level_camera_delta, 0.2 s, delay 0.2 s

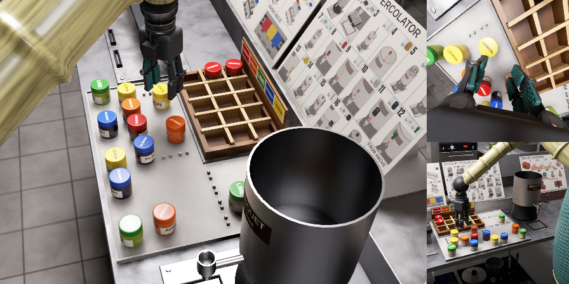R -96 731 947, 0 100 0, 87 0 -49, 50. Camera 842, 2 69 72, 100 -2 0

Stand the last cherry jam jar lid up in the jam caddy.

R460505453500467500500
